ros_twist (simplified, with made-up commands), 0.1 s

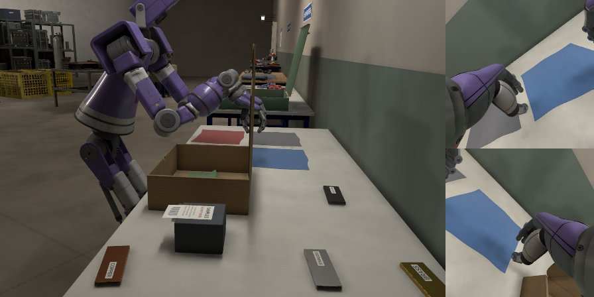R 549 -118 936, 8 -17 -98, 100 1 8, 31, tips 15 25 124, 21 70 125, 4 71 125, -12 72 121. L 552 93 935, 8 0 -100, -100 0 -8, 30, tips 15 -25 124, 21 -69 125, 4 -71 125, -12 -72 122. Base. Camera 563 -1639 1251, -9 96 -25, 100 9 1

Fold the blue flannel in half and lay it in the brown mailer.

right_twist: {linear: {x: 0.122, y: -0.016, z: -0.077}, angular: {x: -0.01, y: 0.10, z: 0.00}}
right_gripper: {position: 0.036}
right_thumb: {thumb_x: 0.000, thumb_y: 0.000, thumb_z: 0.000}
right_index: {index_x: 0.000, index_y: 0.000, index_z: 0.000}
right_middle: {middle_x: 0.000, middle_y: 0.000, middle_z: 0.000}
right_ring: {ring_x: 0.000, ring_y: 0.000, ring_z: 0.000}
left_twist: {linear: {x: 0.126, y: -0.027, z: -0.076}, angular: {x: 0.01, y: 0.12, z: 0.00}}
left_gripper: {position: 0.035}
left_thumb: {thumb_x: 0.000, thumb_y: 0.000, thumb_z: 0.000}
left_index: {index_x: 0.000, index_y: 0.000, index_z: 0.000}
left_middle: {middle_x: 0.000, middle_y: 0.000, middle_z: 0.000}
left_ring: {ring_x: 0.000, ring_y: 0.000, ring_z: 0.000}
cmd_vel: {linear: {x: 0.000, y: 0.000}, angular: {z: 0.00}}
